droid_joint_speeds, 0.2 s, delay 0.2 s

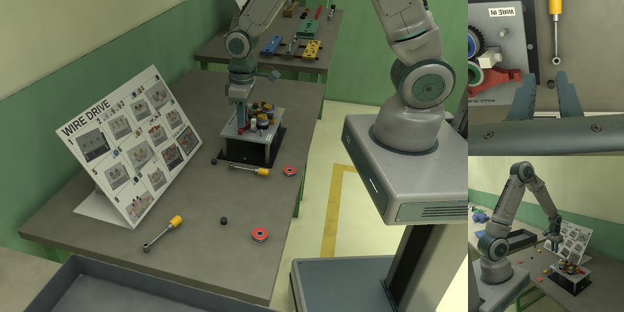R joints 11 27 -9 121 7 33 -7, 458 -136 169, -1 0 -100, 30 95 -1, 22. Torso joints 594. Base. Camera 512 746 677, -3 -81 -58, -100 4 -1

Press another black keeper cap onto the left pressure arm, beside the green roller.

[-0.58, 0.18, 0.03, -0.09, -0.02, -0.10, 0.55, 0.80, 0.000, 0.000, 0.000, 0.00]
